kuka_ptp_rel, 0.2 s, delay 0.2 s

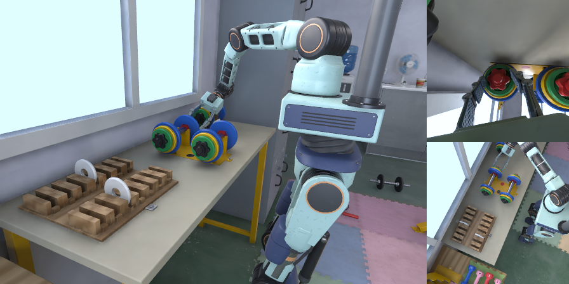R joints 36 83 -24 57 68 94 6, 517 -237 69, 23 80 -56, -94 4 -33, 67. Torso joints 442. Base. Camera 25 828 377, 33 -89 -31, -93 -36 5

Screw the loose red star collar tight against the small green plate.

GRIP(69.7)
